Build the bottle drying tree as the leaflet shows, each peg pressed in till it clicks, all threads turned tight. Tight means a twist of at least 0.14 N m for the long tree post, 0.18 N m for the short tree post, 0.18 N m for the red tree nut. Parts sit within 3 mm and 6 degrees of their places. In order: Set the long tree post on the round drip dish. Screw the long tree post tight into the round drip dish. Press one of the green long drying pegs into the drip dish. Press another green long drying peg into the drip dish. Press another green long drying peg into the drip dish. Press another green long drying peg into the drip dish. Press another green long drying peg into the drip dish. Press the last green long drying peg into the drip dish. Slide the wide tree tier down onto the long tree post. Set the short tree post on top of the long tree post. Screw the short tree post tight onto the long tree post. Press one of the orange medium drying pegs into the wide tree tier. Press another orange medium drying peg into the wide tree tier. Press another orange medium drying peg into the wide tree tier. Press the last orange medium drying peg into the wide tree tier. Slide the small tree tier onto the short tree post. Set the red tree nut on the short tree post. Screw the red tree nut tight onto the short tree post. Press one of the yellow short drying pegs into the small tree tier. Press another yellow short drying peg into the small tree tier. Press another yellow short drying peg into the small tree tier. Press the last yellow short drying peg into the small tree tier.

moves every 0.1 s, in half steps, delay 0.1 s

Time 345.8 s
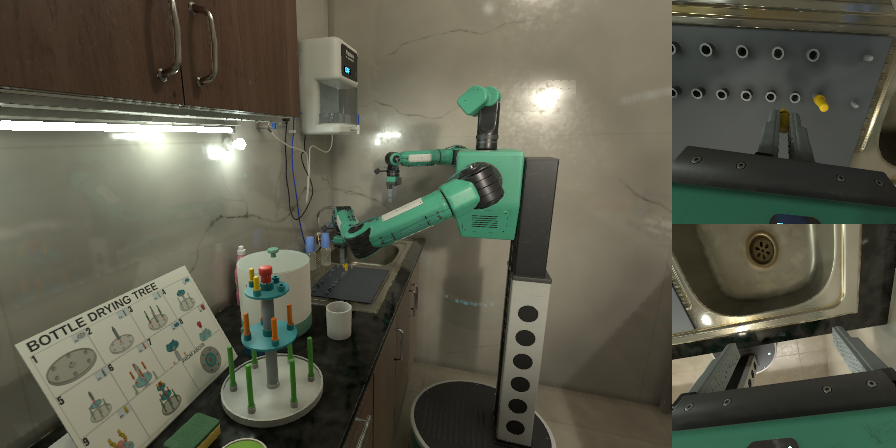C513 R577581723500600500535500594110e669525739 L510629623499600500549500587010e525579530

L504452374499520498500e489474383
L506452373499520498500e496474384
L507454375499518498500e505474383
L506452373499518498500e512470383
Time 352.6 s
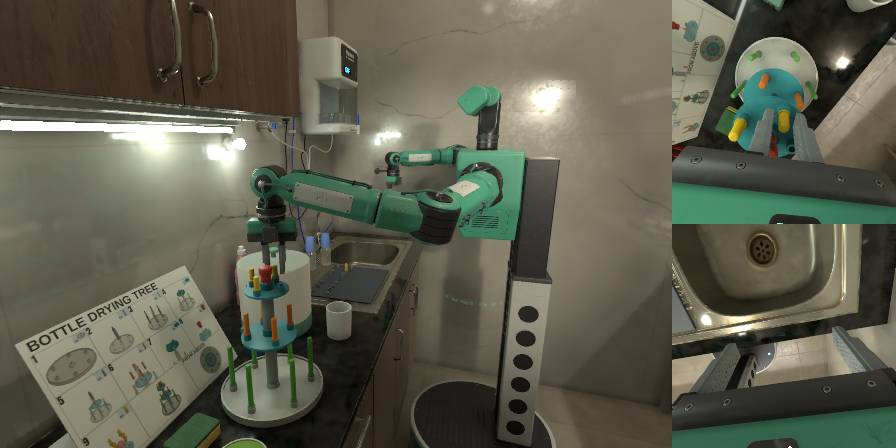C513 R577581722500600500535500594110e669525739 L466576454499600500600501501023e557541441

L510454513
L521460536
L538486564500498500503
L551516590500494500500
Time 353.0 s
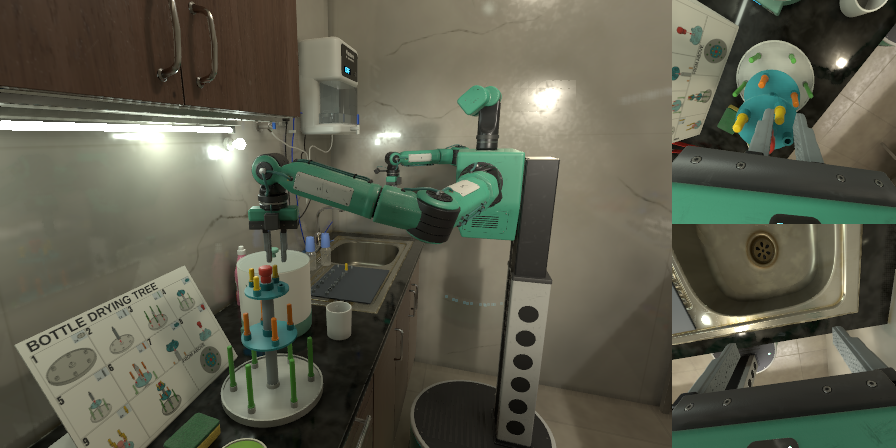C513 R577581722500600500535500594110e669525739 L469568459499600500600501501024e558540440

L559534604500488500500
L563540609500482500500
L562542612502478499500
L562542612502478499500
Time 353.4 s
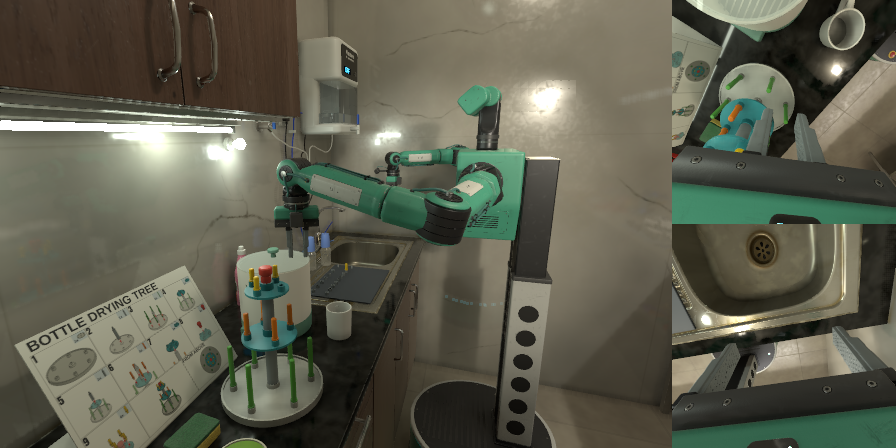C513 R577580722500600500535500594110e669525739 L481575481499600500599501511026e562541437

L562542612502478499500
L561542610502476499500e479512515
L559544611502476499500e468514524
L556542613500478500500e461522528
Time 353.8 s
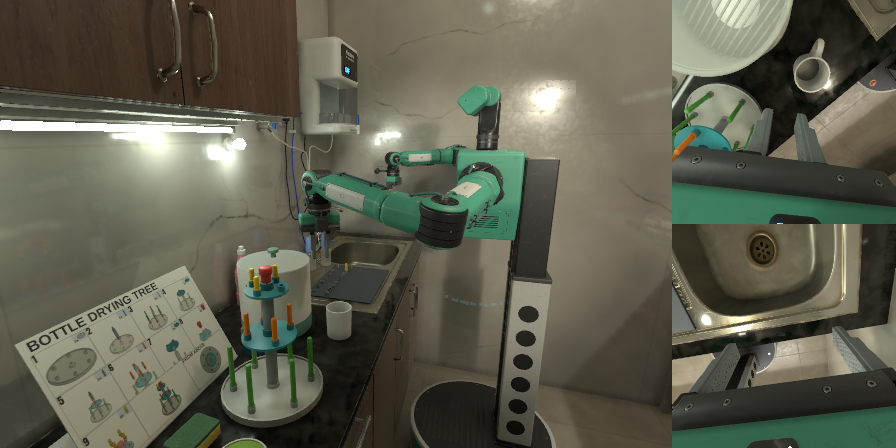C513 R577580722500600500535500594110e668524739 L494584505499600500596501528026e559543440

L552542616500478500500
L546542617502478499500
L542542617502478499500
L539544616502478499500
